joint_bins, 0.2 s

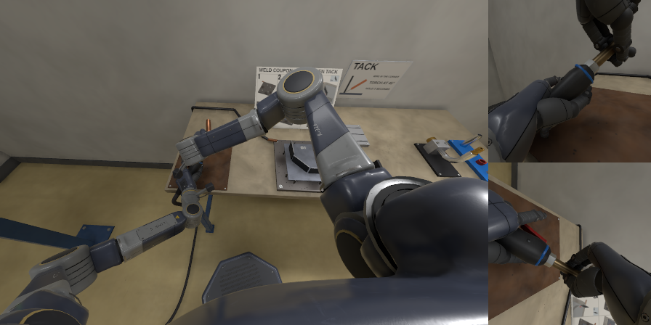R joints 2 92 -116 82 44 -74 61, 567 -19 126, 24 -52 -82, 91 42 0, 0, tips 19 50 120, 26 56 126, 7 46 122, -10 43 56, -22 42 51. L joints 40 42 -119 82 -46 -65 148, 552 68 18, 68 -34 -66, -72 -48 -49, 3, tips 71 -63 98, 24 -130 110, 5 -33 73, -9 -29 70, -19 -27 79. Torso joints 661. Base. Camera 105 -20 648, 55 -17 -81, -29 -96 0

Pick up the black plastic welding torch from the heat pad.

128 128 128 128 128 128 128 0 127 122 130 128 133 129 128 131 129 128 128 128 128 128 128 128 128 128 128 128 127 128 0 126 126 128 128 128 128 128 128 128 128 128 128 128 128 128 128 128 128 128
